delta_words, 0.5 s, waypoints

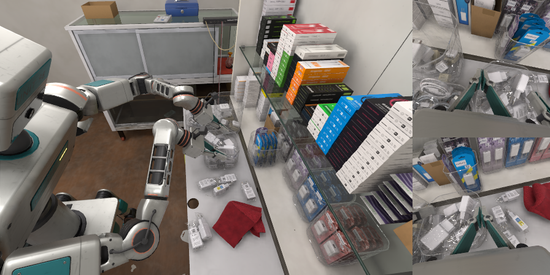R 67 609 504, 78 62 6, 8 0 -100, 1. L 87 600 658, 68 73 6, 8 0 -100, 1. Camera 714, 0 70 71, 100 0 0

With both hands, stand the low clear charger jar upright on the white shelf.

R up 45 near 6 tipaway 0 close 1 L left 1 up 45 near 6 tipaway 0 close 1
